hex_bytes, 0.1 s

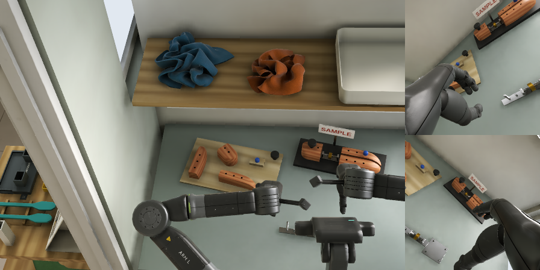R 283 1347 874, 0 100 0, 11 0 99, 96, tips 15 -12 123, 21 106 124, 4 106 125, -13 107 122, -28 104 102. L 95 1444 895, -1 100 0, -18 0 -98, 26, tips 16 -27 123, 23 -67 125, 7 -69 125, -10 -40 65, -21 -39 59. Base. Camera 1580, -6 77 63, 100 8 0

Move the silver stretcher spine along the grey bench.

8008008008008008000008008008008008008008008008008008008008008008009038028937FF7F4816A58800800800800800800800800800800800800800800800800800800
